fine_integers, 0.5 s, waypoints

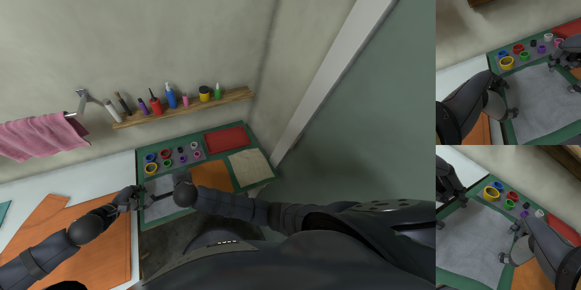R 379 95 31, 0 14 -99, 100 9 1, 33, tips 15 14 124, 15 80 125, 6 44 75, -10 40 66, -21 39 60. L 366 238 32, 5 -39 -92, -99 -10 -1, 33, tips 15 -14 124, 15 -80 125, 6 -44 74, -10 -40 67, -21 -39 60. Base. Camera 121 -17 652, 58 -14 -81, -23 -97 0
37860,9530,3118,-20543,-22449,-1537,3305,1465,1377,12409,1508,7984,12491,594,4380,7451,-964,4004,6614,-2116,3883,5972,36568,23818,3230,21149,-19106,4409,3290,1524,-1370,12431,1548,-7965,12544,608,-4356,7440,-1005,-4049,6653,-2136,-3898,5980,0,0,0

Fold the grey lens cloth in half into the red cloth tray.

37798,9387,1470,-20565,-22441,-1565,3290,1472,1362,12409,1510,8002,12492,596,4381,7462,-968,4005,6619,-2097,3883,5981,36557,23290,1594,21068,-19204,4486,3311,1526,-1365,12430,1550,-7983,12546,609,-4356,7515,-1013,-4081,6644,-2104,-3893,6016,-2,0,-3
